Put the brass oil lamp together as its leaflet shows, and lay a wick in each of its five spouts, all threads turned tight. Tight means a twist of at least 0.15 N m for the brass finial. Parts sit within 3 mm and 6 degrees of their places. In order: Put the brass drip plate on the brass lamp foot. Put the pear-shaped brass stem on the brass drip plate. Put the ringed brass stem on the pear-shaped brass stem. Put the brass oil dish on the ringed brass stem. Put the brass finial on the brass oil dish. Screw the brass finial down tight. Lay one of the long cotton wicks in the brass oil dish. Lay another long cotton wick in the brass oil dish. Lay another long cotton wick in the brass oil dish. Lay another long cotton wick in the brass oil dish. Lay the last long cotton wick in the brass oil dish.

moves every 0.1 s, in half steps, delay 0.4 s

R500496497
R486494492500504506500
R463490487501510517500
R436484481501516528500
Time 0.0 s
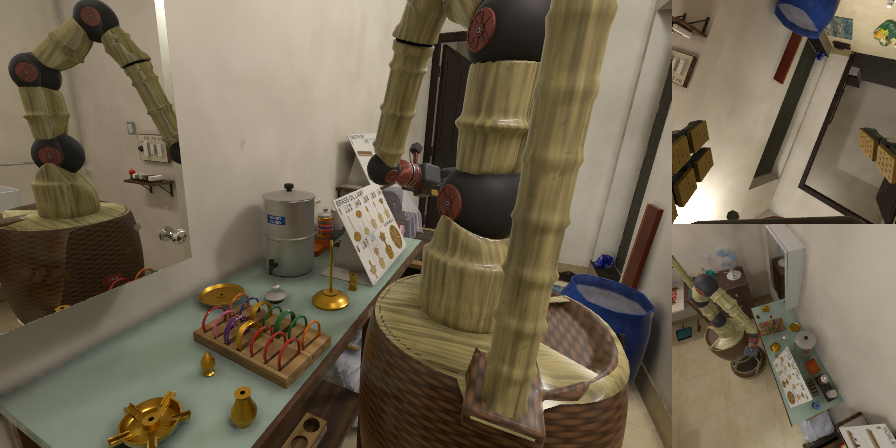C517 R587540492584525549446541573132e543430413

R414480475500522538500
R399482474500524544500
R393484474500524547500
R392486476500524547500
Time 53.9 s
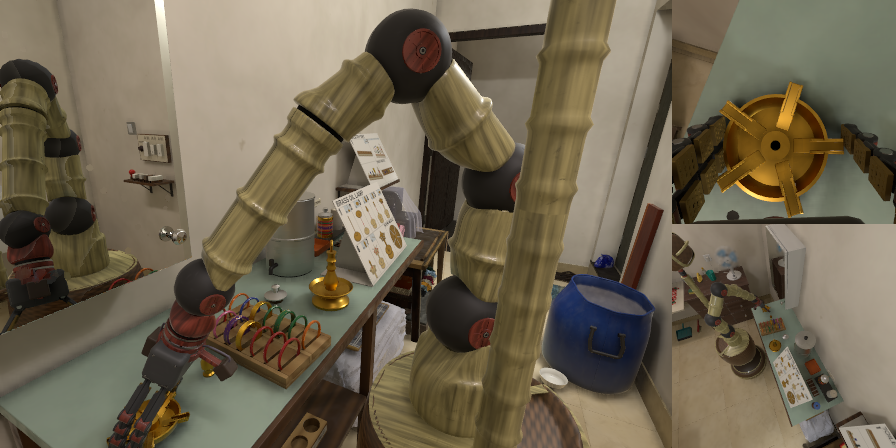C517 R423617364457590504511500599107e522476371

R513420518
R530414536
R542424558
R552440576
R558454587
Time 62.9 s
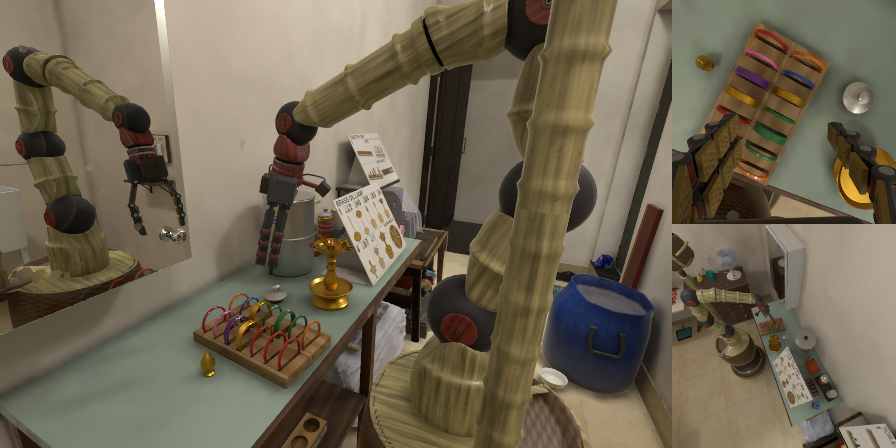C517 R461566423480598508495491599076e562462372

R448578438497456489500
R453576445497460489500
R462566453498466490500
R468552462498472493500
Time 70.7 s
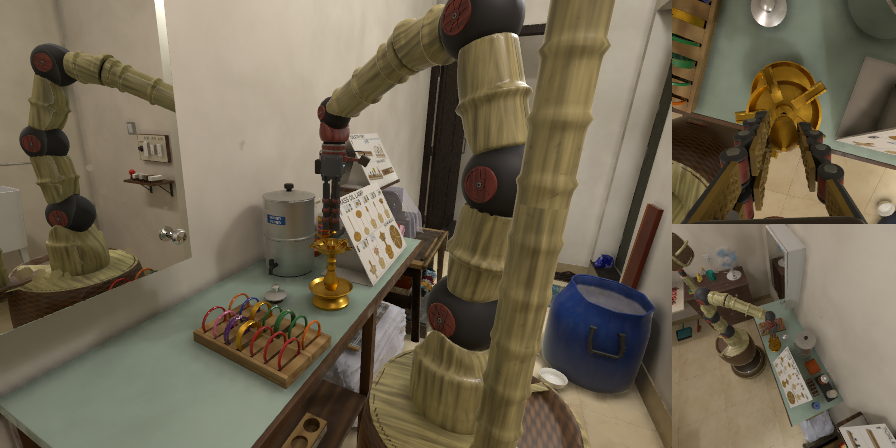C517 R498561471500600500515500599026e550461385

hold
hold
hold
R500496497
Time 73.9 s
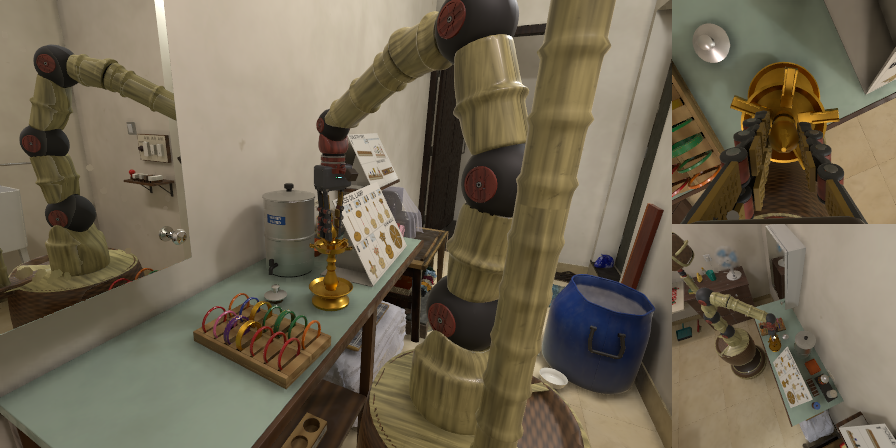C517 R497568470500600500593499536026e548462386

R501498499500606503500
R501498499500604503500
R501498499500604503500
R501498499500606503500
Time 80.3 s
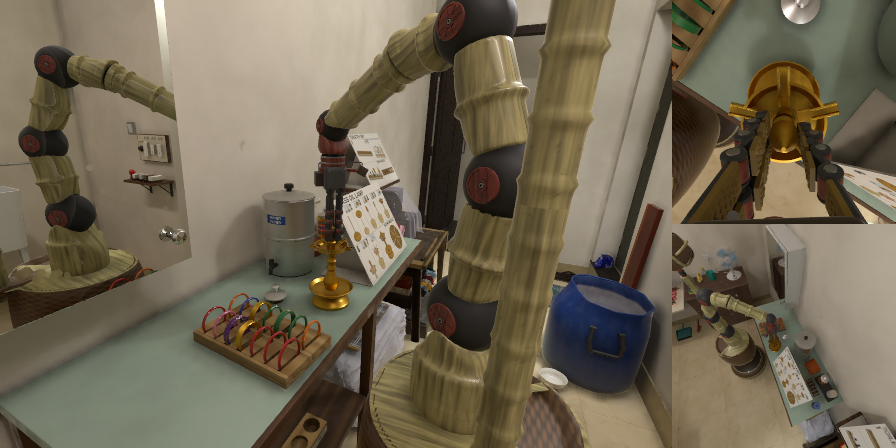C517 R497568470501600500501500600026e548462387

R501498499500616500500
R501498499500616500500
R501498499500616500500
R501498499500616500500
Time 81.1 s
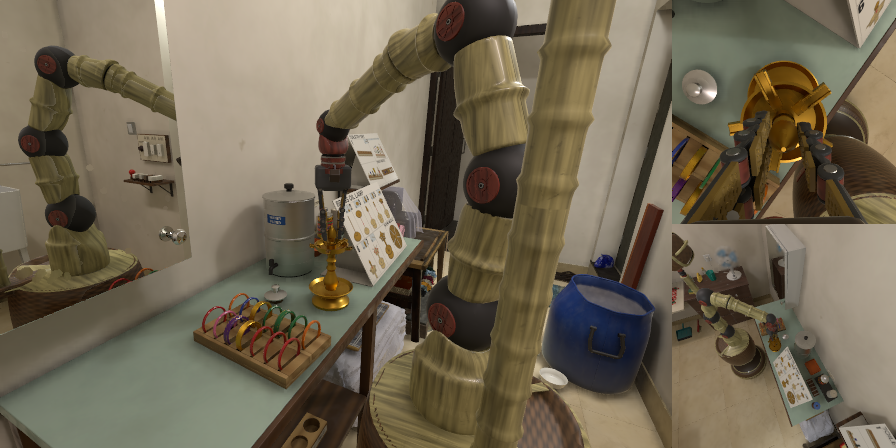C517 R497568470500600499600499490026e548462387

R501498499500616500500
R501498499500616500500
R501498499500616500500
R501498499500616500500
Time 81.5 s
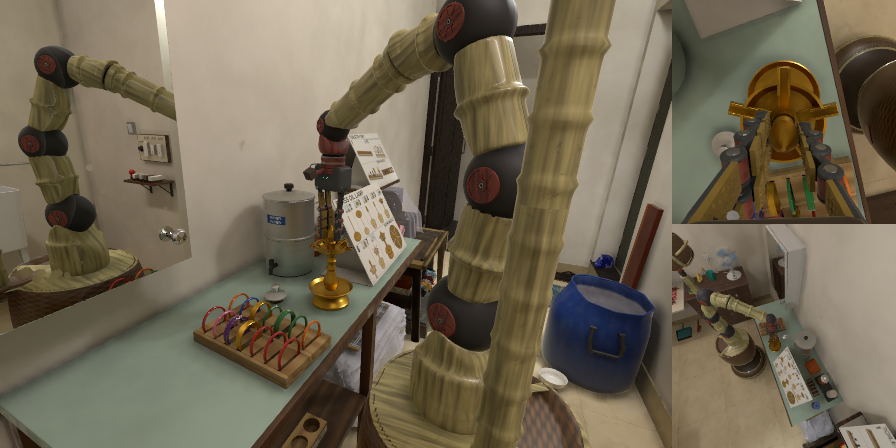C517 R497568470500600499560499420026e548462387

R501498499500616500500
R501498499500608500511
R501498499500568500500
R501498499500526500500
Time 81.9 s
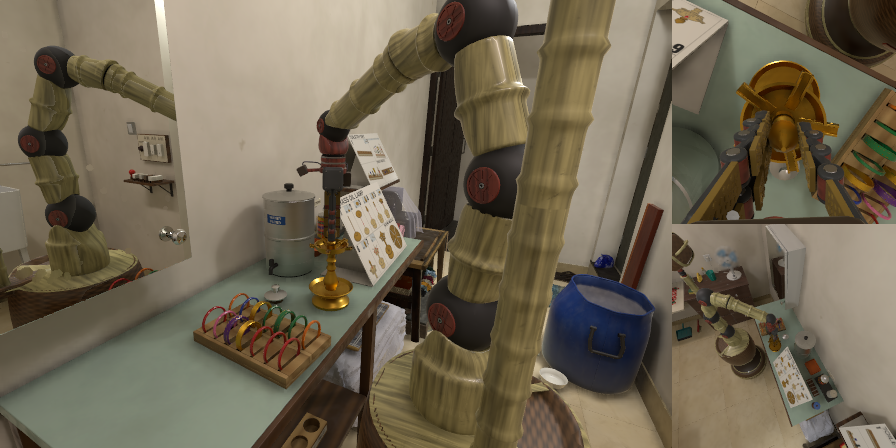C517 R497568470500600500480500402026e548462386

hold
hold
hold
R501496499501492501500
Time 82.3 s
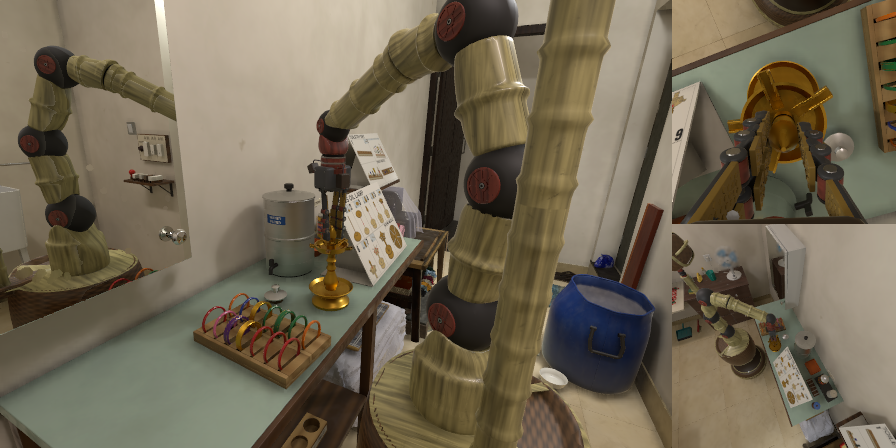C517 R497568470500600500427500431026e548462386

R501496499501454501500
R501496499500412500500
R501498499500390500500
R501498499500386500500
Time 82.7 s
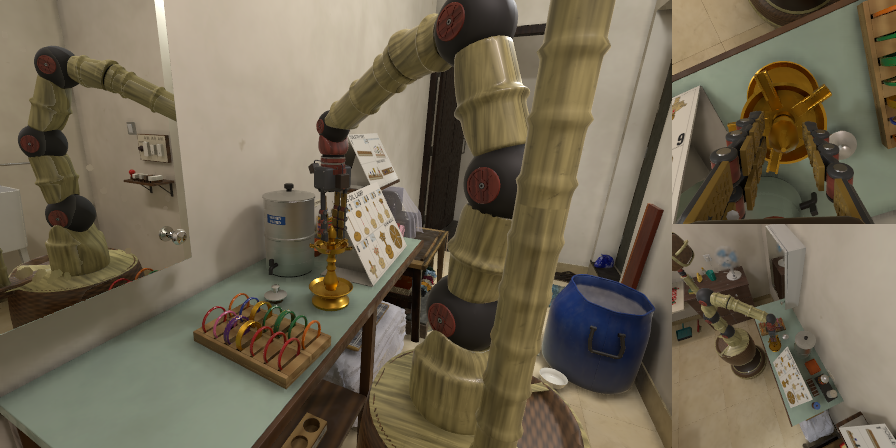C517 R497569470500600500428500431037e548462386

R503496497500384500500
R501496499500384500500
R501496499500384500500
R501498499500384500500
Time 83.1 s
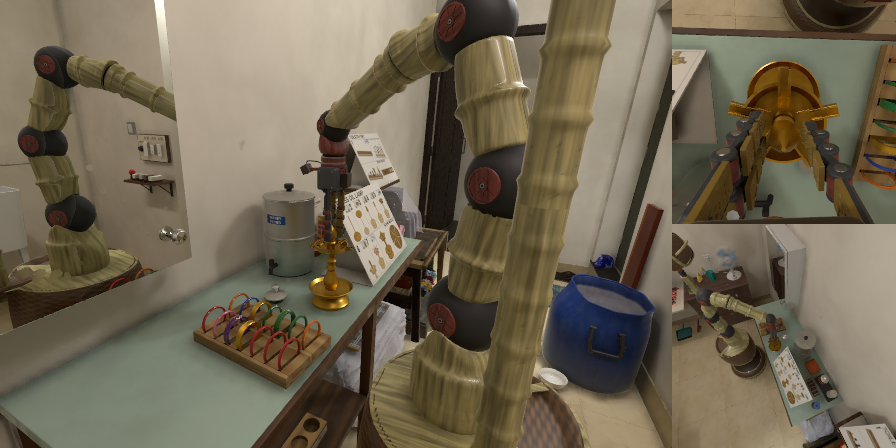C517 R497569470500600500481500402037e548462386

R501498499500384500500
R501498499500384500500
R503496500500384500500
R503496500500384500500
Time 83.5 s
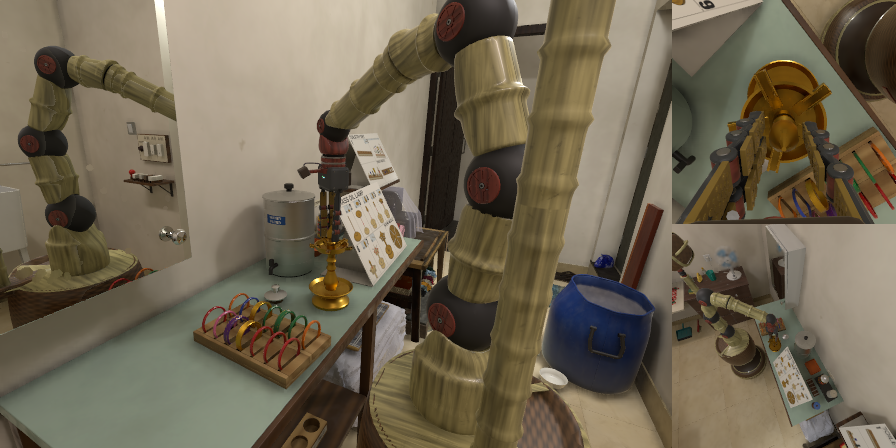C517 R497568470500600499568499427037e548462387

R501496499501386501500
R501498496501386501500
R503498497500384500500
R501498499501384499500
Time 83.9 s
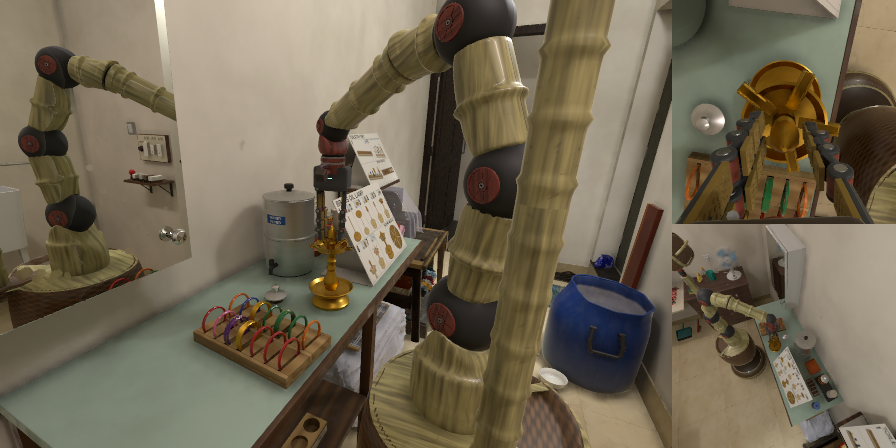C517 R497568470500600499600500491037e548462387

R500498500501384499500
R501496499500384500500
R501496499500384500500
R501496499500386500500
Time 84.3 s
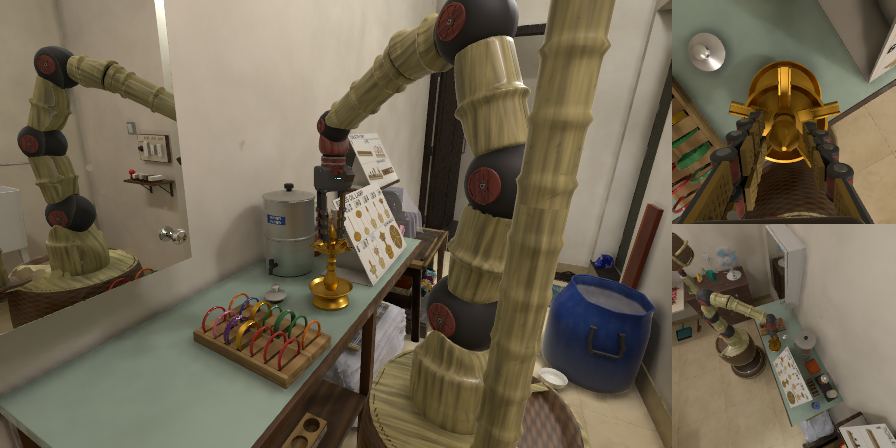C517 R498568470500600499574500567037e548462387

R501498499500384500500
R501498499500384500500
R501498499501384501500
R501496499501386501500
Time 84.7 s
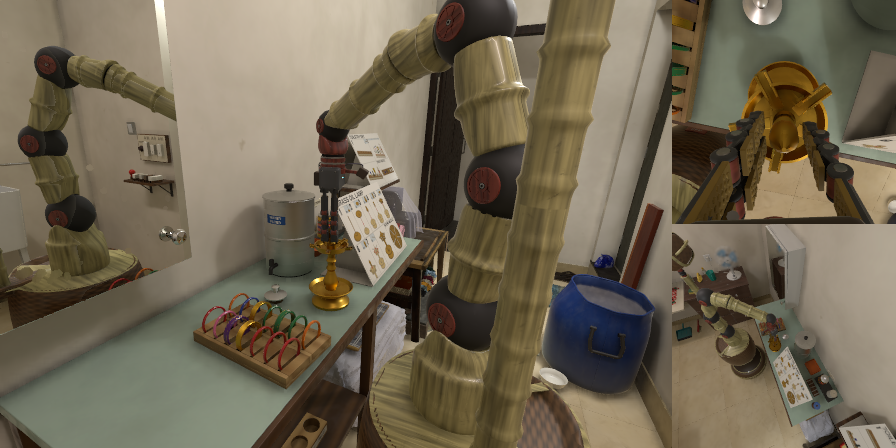C517 R497568470501600500490500599037e548462387

R501496499500386500500
R501496499500384500480
R501498499500384500500
R501498499501392501500
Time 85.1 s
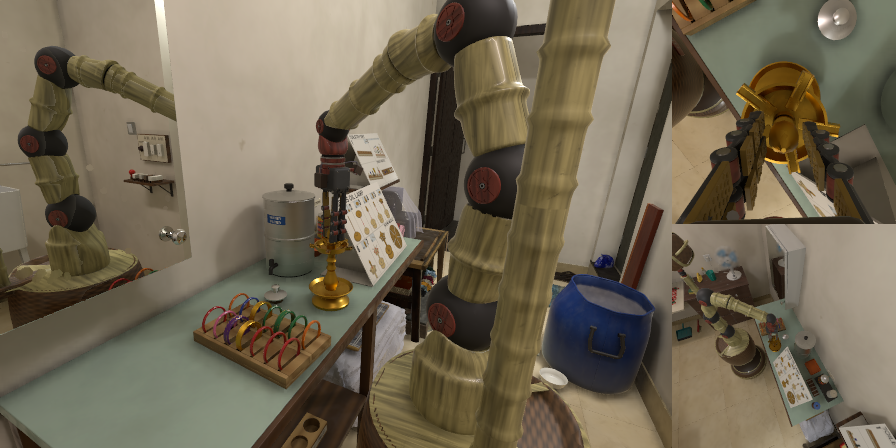C517 R497568470500600500420500559037e549462386

R501498499501430501500
R503496497500472500500
hold
hold
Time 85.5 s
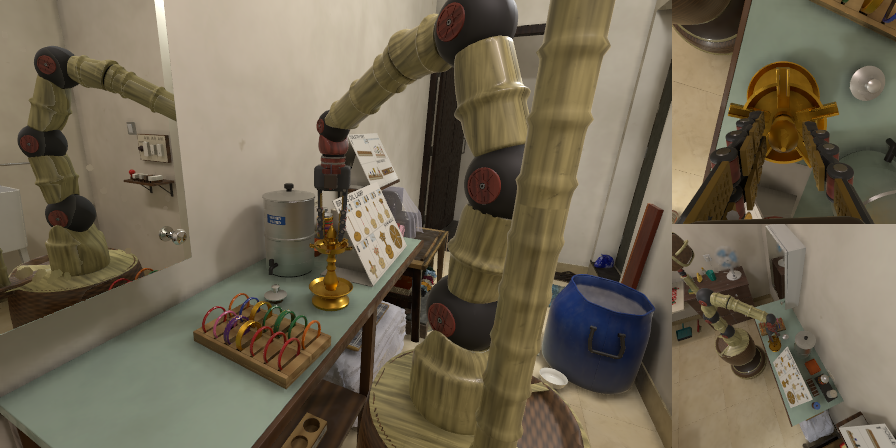C517 R497568470500600500400500491036e548462386

hold
hold
R501496499500544500500
R501496499500588500500
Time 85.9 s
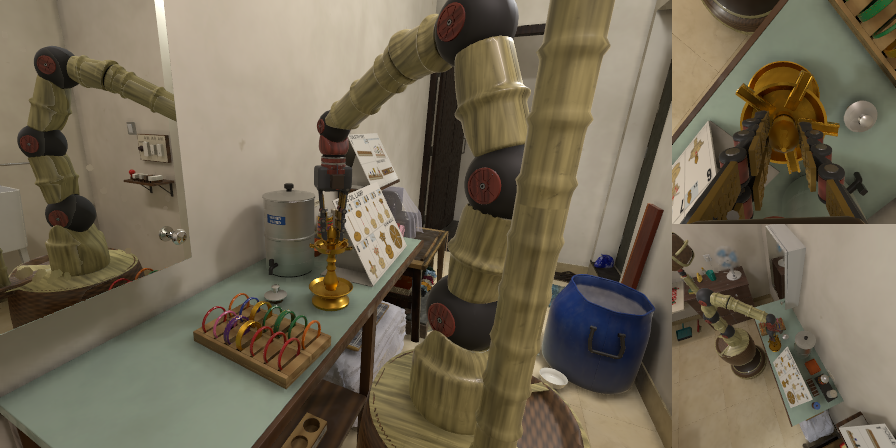C517 R497569470500600500405500470026e549462386

R501496499500608500500
R501496499500608500500
R501496499500608500500
R501496499500608500500
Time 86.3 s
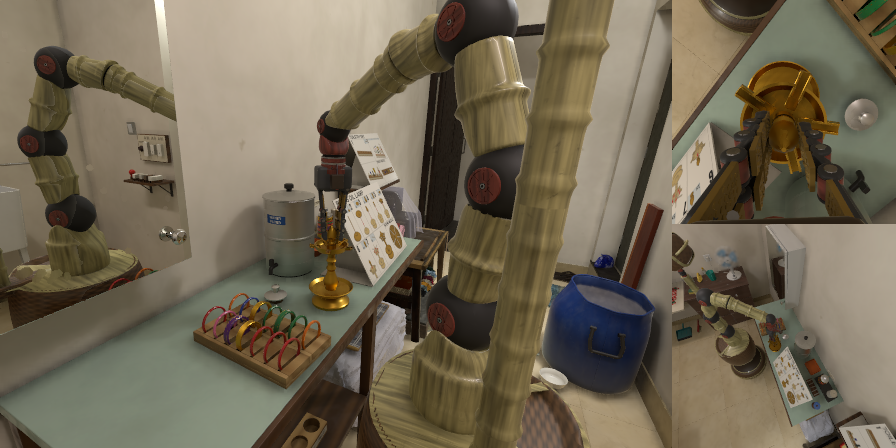C517 R497569470500600500401500490026e549462386

R501496499499608501500
R501496499499608501500
R501496499499608501500
R501496499499608501500
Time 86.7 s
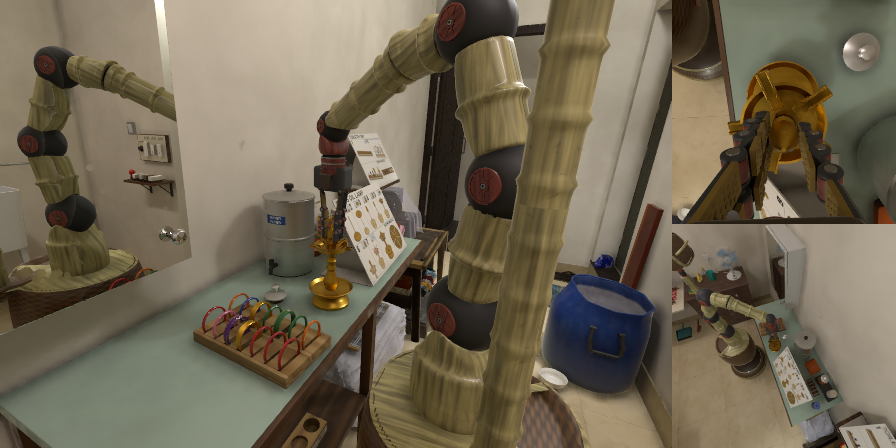C517 R497569470500600500428500570026e549462386

R501496499499608501500
R501496499499608501500
R501496499499608501500
R501496499499608501500
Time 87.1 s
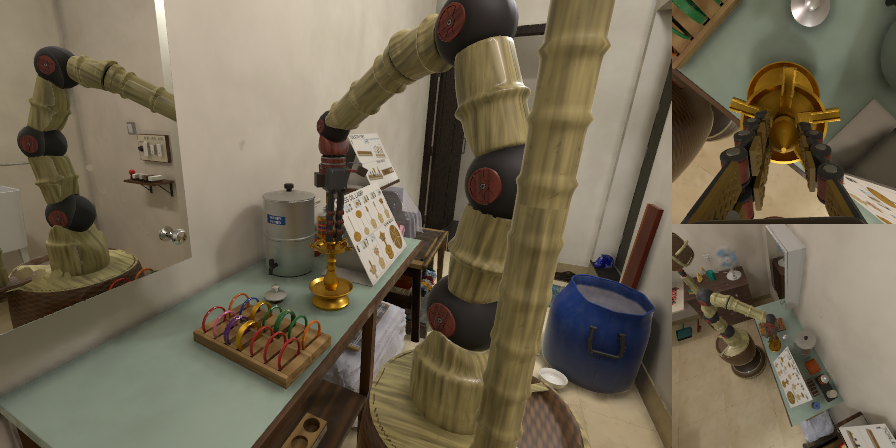C517 R497569470500600500498500600026e548462386

R501496499499608501500
R501496499499608501500
R501496499499608501500
R501496499500608503500
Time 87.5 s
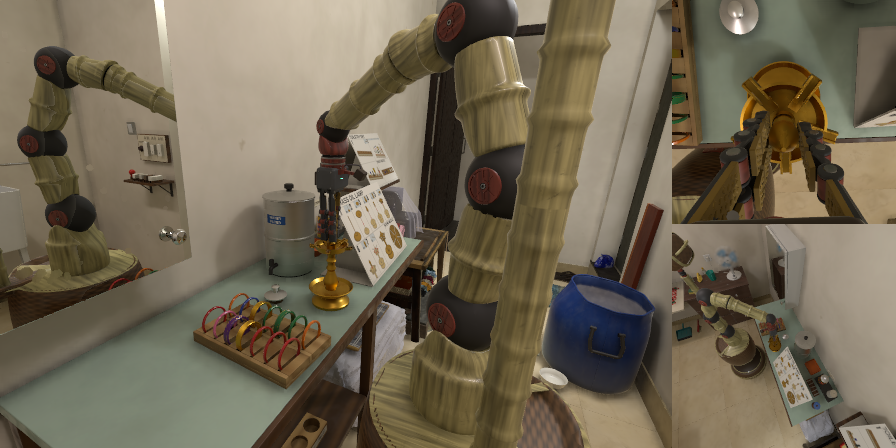C517 R498569470501600500561500579026e548462386

R501496499500610503500
R501496499500610503500
R501498499500608503500
R501498499500608503500
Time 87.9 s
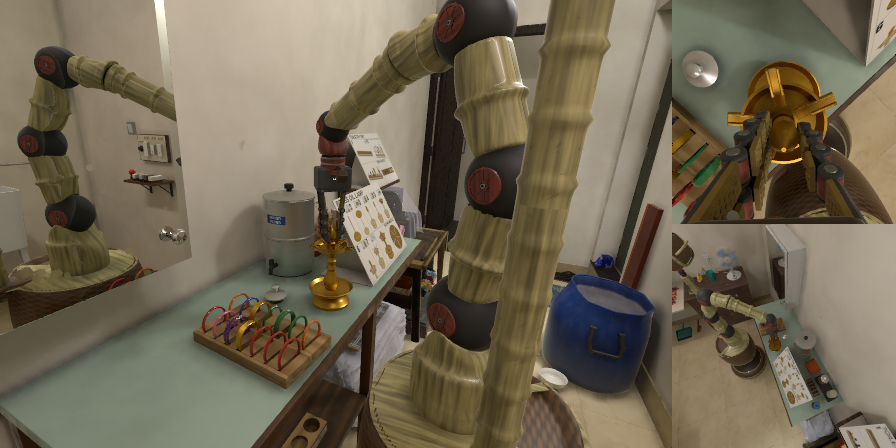C517 R497569470501600500600499504026e548462387

R501498499500608503500
R501498499501608501500
R501498499501608501500
R501498499501608501500
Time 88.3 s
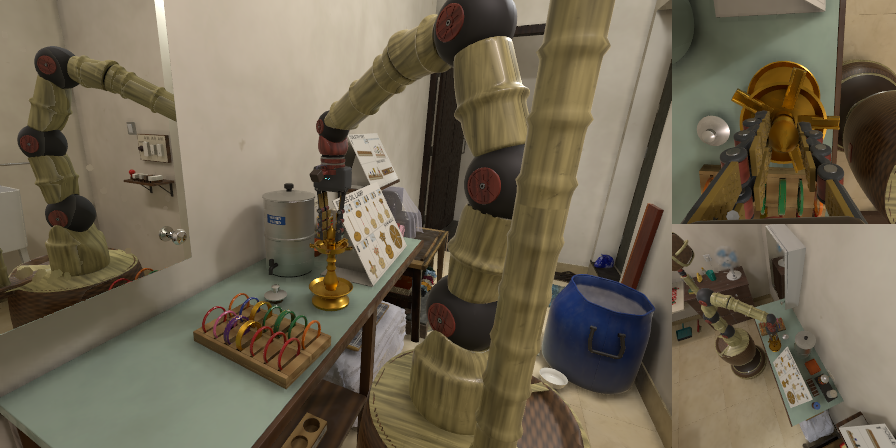C517 R497569470501600499580499440026e548462387

R501498499501608501500
R501498499501608501500
R501498499500608500500
R501498499500600500511
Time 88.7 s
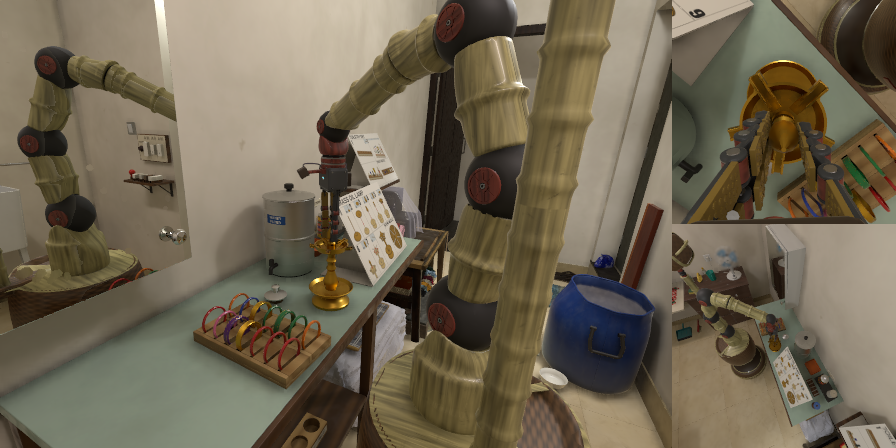C517 R497569470500600499505499400026e548462387

R501498499500564500500
R501498499500526500500
hold
hold
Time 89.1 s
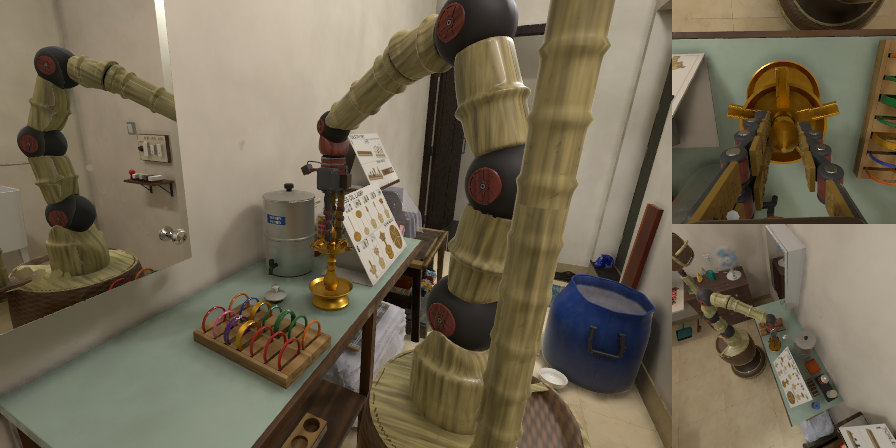C517 R497569470500600500441500419026e548462386

hold
R501496499
hold
R501496499500492500500
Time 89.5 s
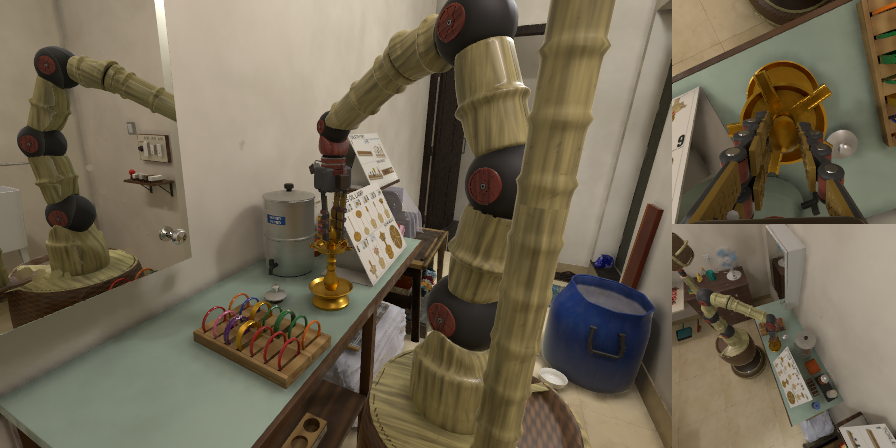C517 R497569470500600500426500432035e548463386

R501496499500454500500
R501496499501412501500
R501498499501390501500
R503498497500384500500
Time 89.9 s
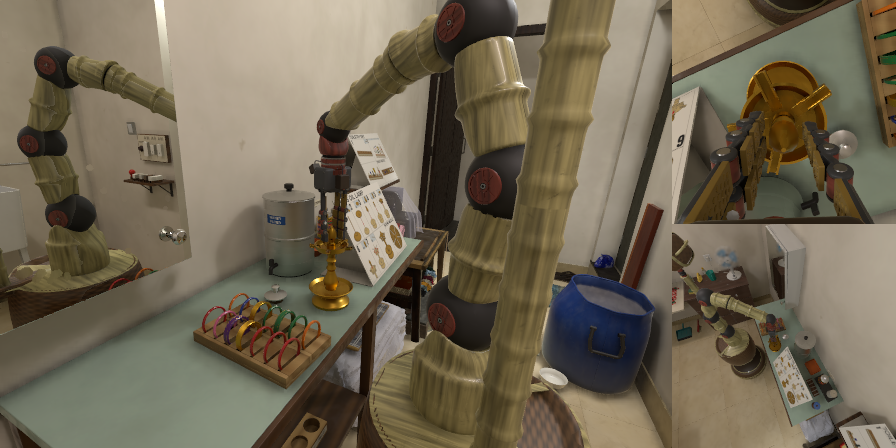C517 R497569470500600500427500432037e548463386

R501498499501384499500
R501496499501384499500
R501496499500384500500
R501496499500384500500
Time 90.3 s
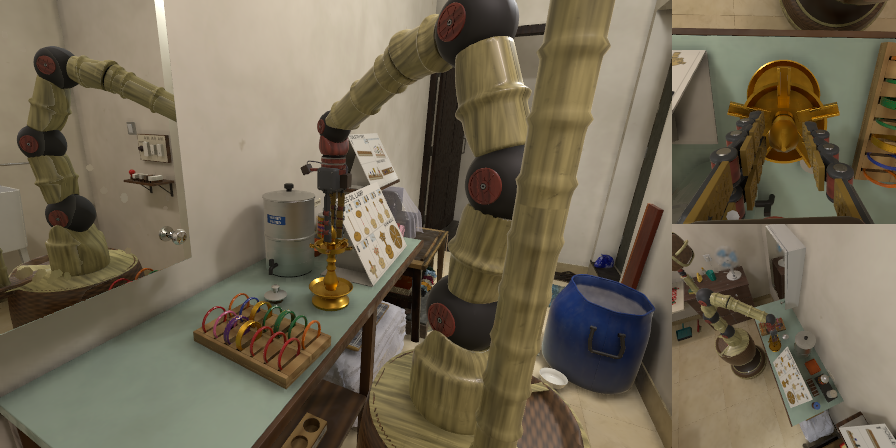C517 R497569470500600500490500400037e549463386

R503498500500384500500
R501498499500384500500
R501498499500386500500
R501498499500386500500
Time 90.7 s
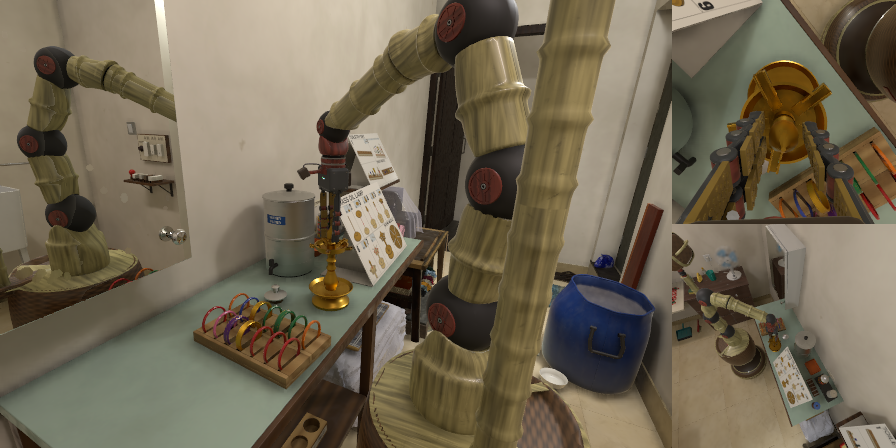C517 R497569470500600500567500426037e548463386

R503496497500384500500
R503496497501384501500
R501496499501384501500
R501498499501384499500
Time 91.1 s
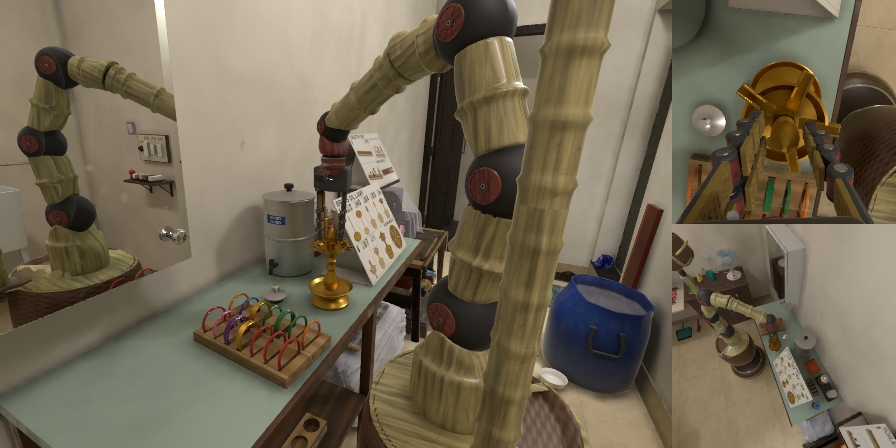C517 R497569470500600499599500489037e548463387

R500498500501384499500
R501498499500384500500
R501496499500384500500
R501496499500386500500
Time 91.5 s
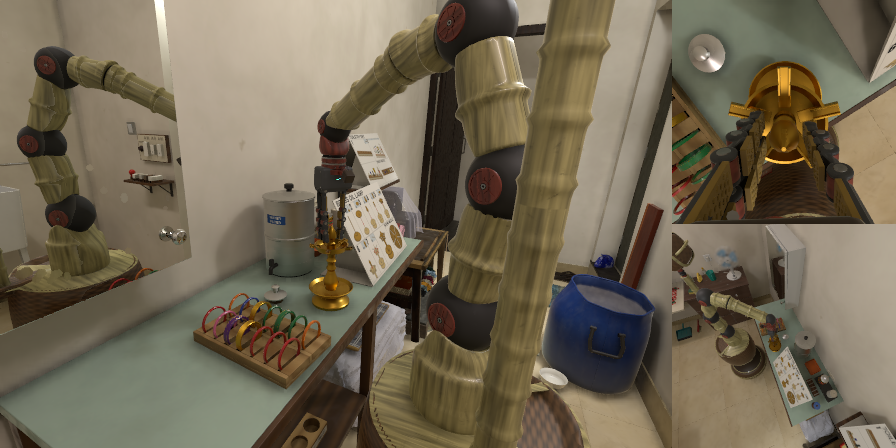C517 R497569470500600499575501566037e548463387

R501498499501386501500
R501498499501384501500
R503496497503384500500
R501496499501384499500
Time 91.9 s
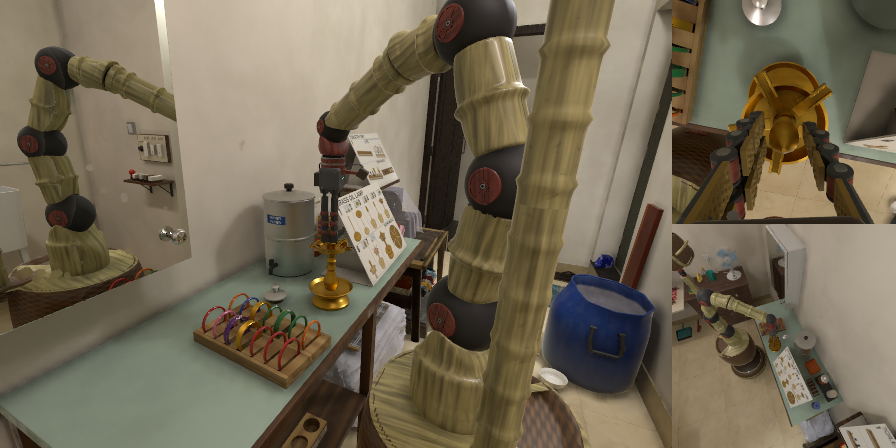C517 R497569470500600499491501600037e548463387

R501498499500384500500
R501498499500384500480
R501498499500384500500
R501496499501392501500
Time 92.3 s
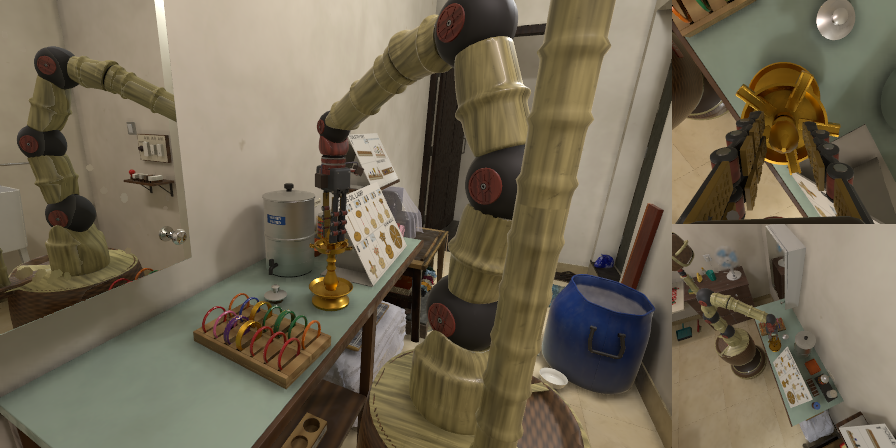C517 R497569470500600500427500568037e548463386

R501496499501432501500
R503496497500474500500
hold
hold
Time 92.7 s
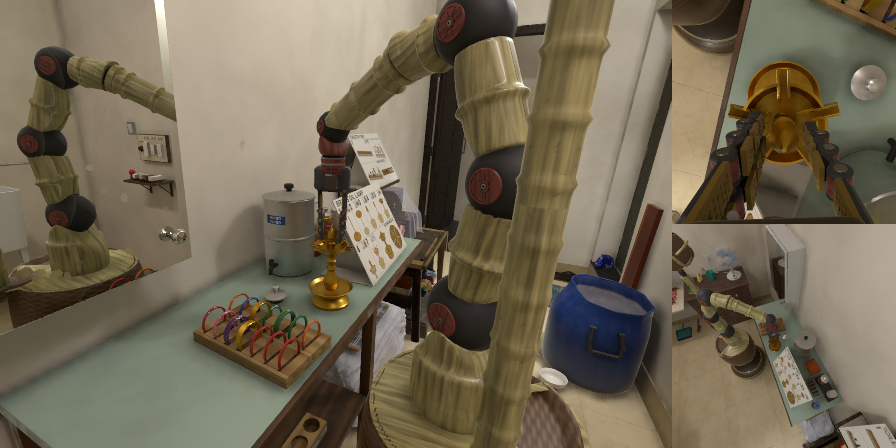C517 R497569470500600500400500492037e548463386

hold
hold
R501498501500546500500
R501498501500592500500
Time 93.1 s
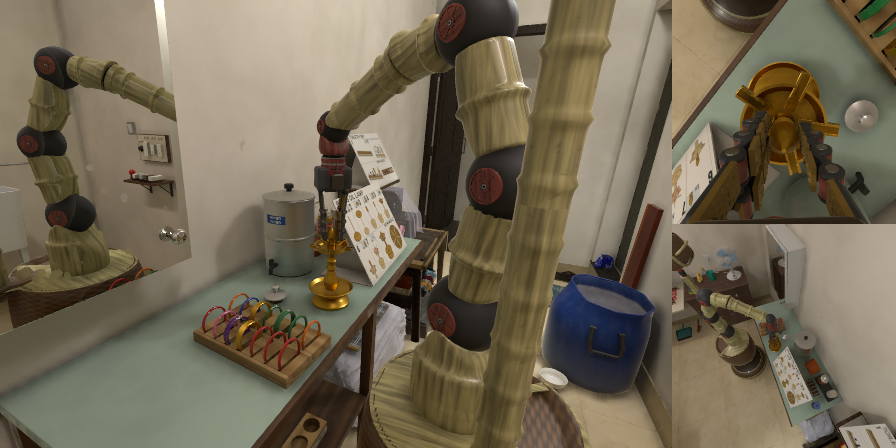C517 R497569470500600500404500471027e548463386

R503498500500614500500
R503498500500616500500
R503498500500616500500
R503498500500616500500
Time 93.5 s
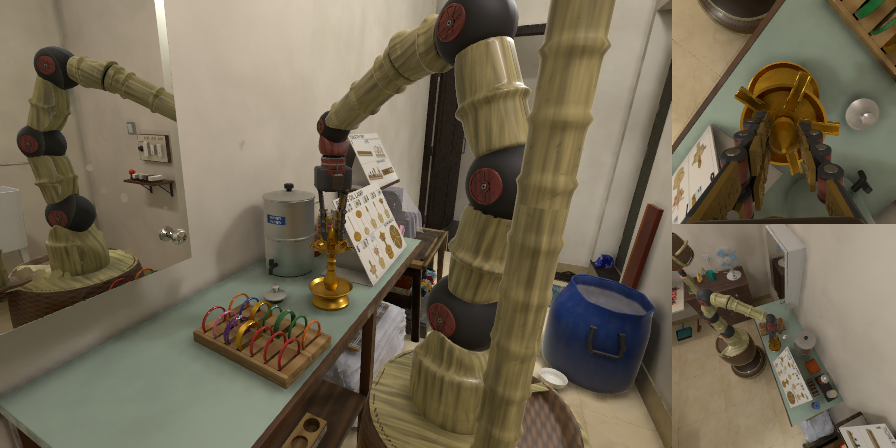C517 R497569470500600500400500492026e548463386

R503498500500618500500
R503498500499618499500
R504498498499616499500
R504498498499616499500
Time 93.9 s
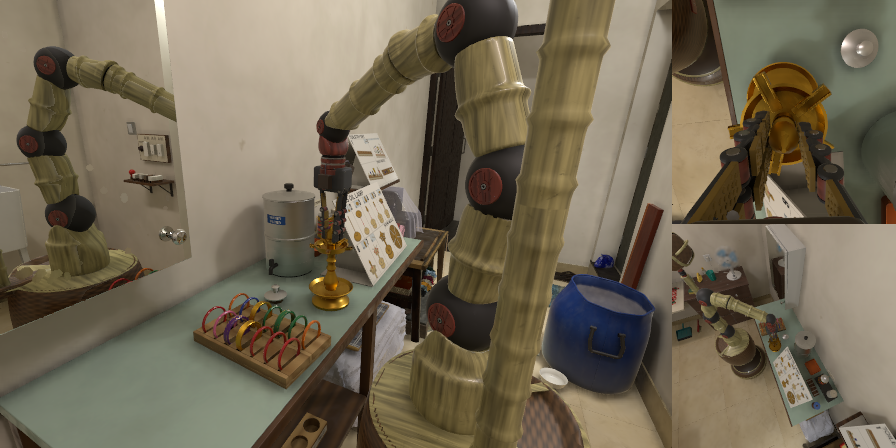C517 R497569470500600500426500568026e548463386

R504498498499618499500
R503498497499618499500
R503498497497616500500
R503498497497616500500
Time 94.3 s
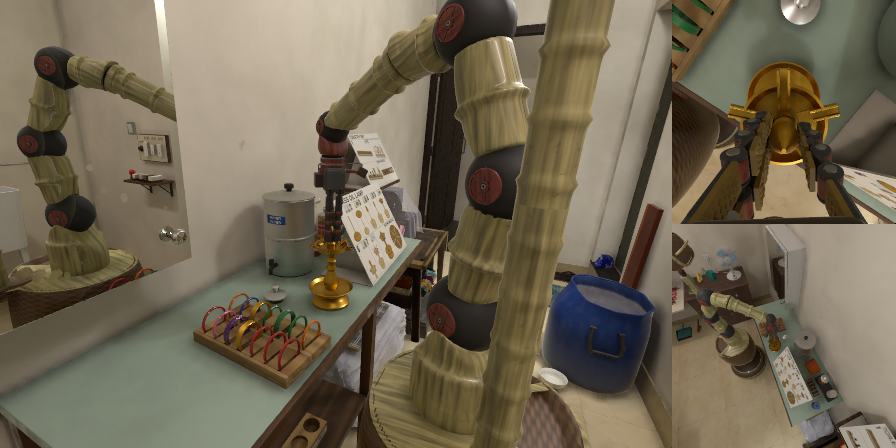C517 R497569470500600500500500600026e548463387

R503498497497616500500
R503498497499616501500
R503498497499616501500
R501498496499616501500
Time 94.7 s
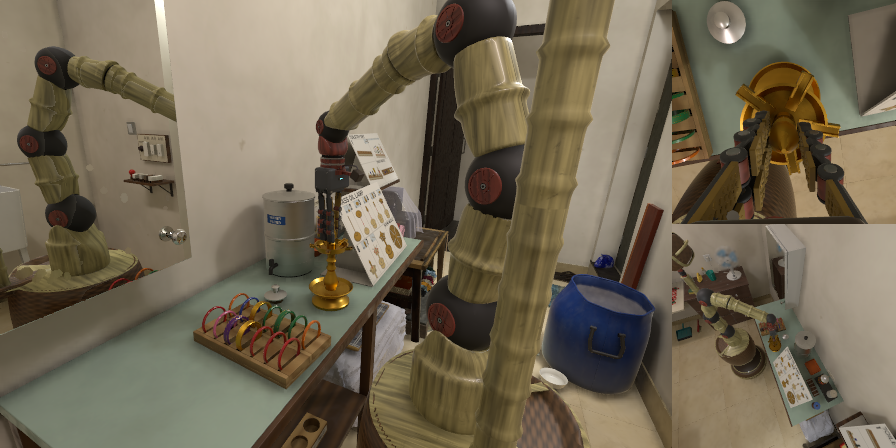C517 R497569471501600500581500559026e548463387

R501498496499616501500
R500498497499616501500
R500498497499616501500
R500498497499616501500
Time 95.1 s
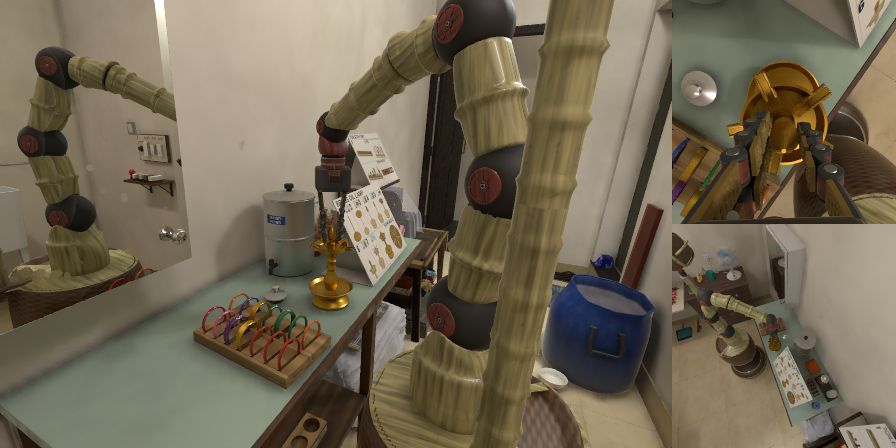C517 R497569471501600499599499490026e548463387

R500498497500614500500
R500498497500614500500
R500498497500616500500
R499498499500616500500
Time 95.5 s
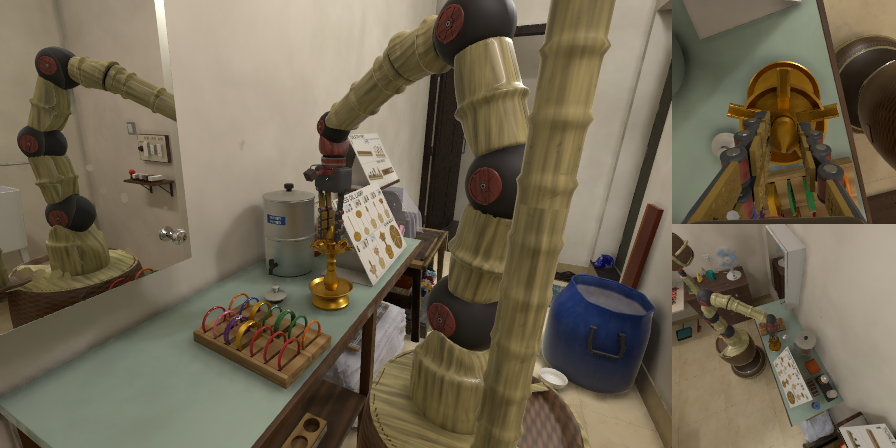C517 R498569470500600499559499419026e548463387

R500498500500616500500
R500498500500608500511
R500498500500570500500
hold
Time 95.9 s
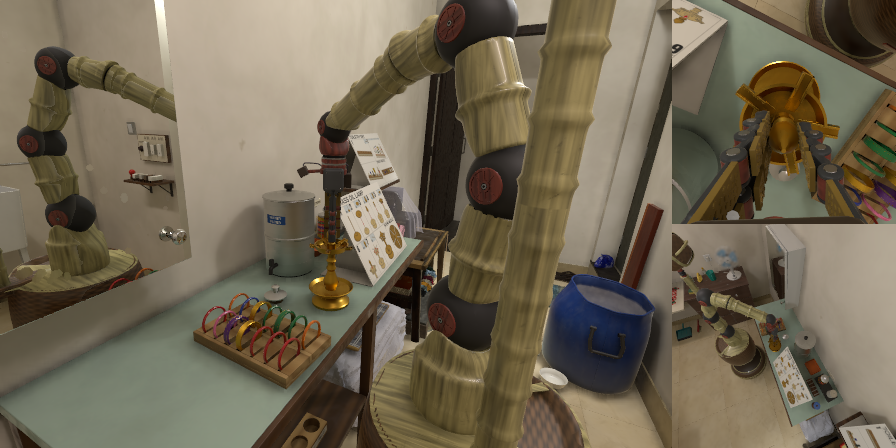C517 R498569470500600500480500402026e548463387

hold
hold
hold
R503496497500492500500
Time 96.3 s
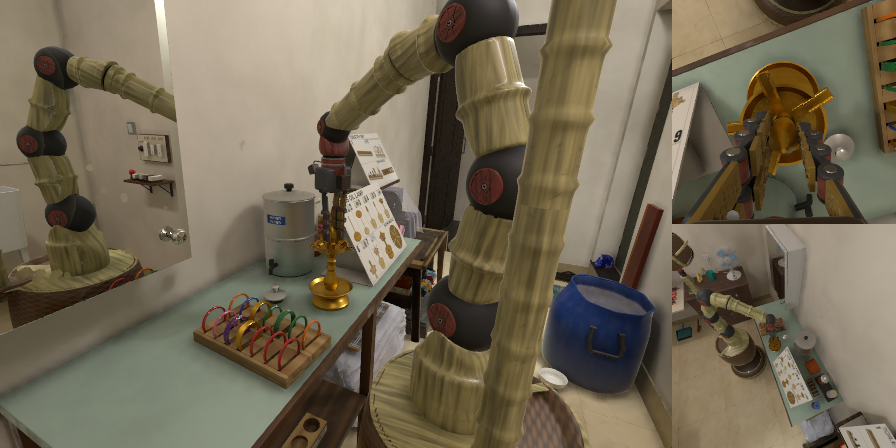C517 R497569470500600500427500432026e548463386

R501496499501454501500
R501496499501412501500
R501498499500390500500
R501498499500384500500
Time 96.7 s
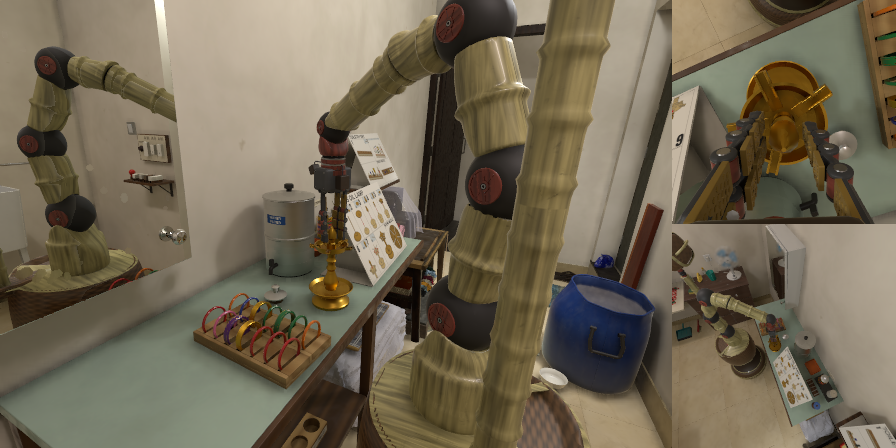C517 R497569470500600500427500431037e548463387

R501498499500384500500
R501496499500384500500
R501496499500384500500
R501496499500384500500
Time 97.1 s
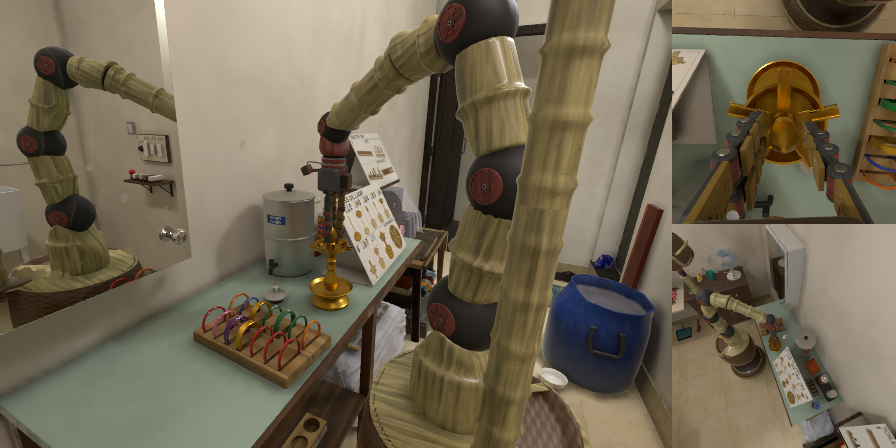C517 R497569470500600500491499400037e548463387

R503498497500384500500
R503498497500384500500
R501498499500386500500
R501496499500386500500
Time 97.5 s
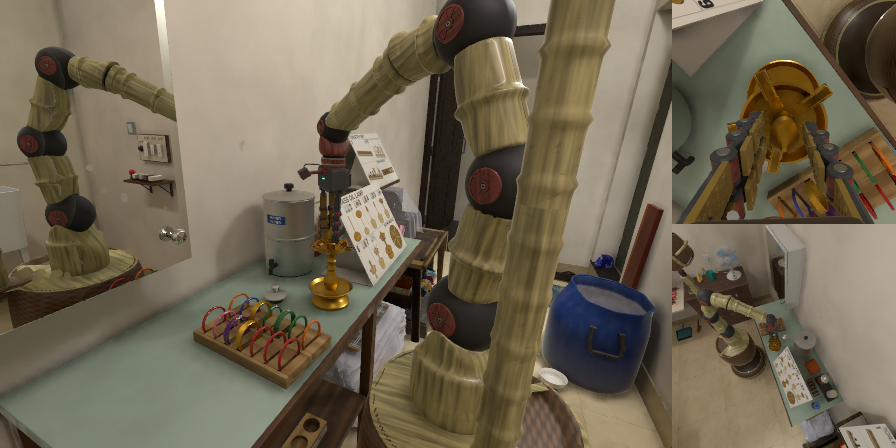C517 R497569470500600499560499420037e548463387

R501496499500384500500
R501496499501384501500
R501498499500384500500
R501498499500384500500
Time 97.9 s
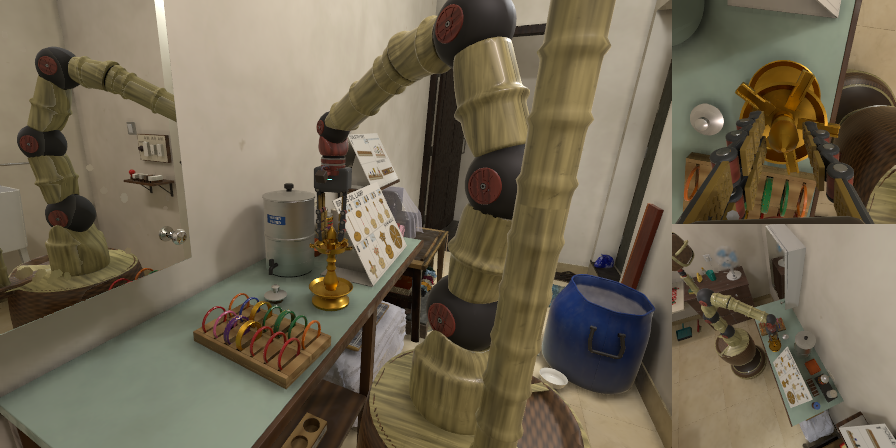C517 R497569470500600499600499490037e548463387

R501498499500384500500
R501496499500386500500
R501496499500386500500
R501496499500384500500
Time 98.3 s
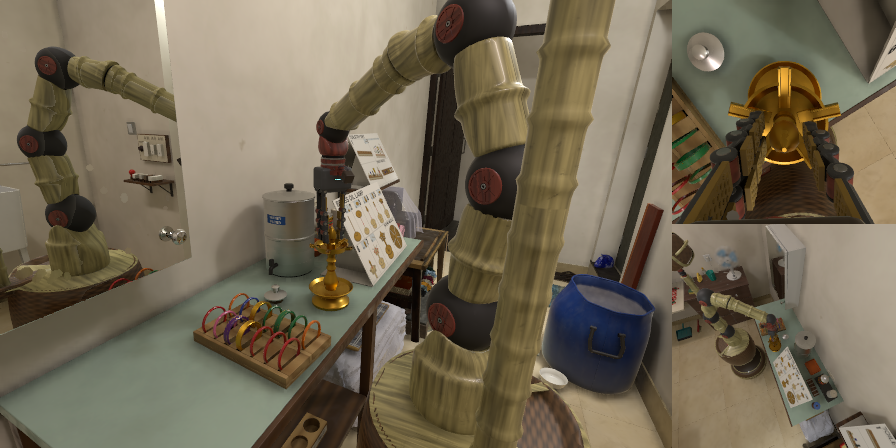C517 R497569470501600499574500567037e548463387

R501498499500384500500
R501498499501384501500
R501498499501384501500
R503496500500384500500
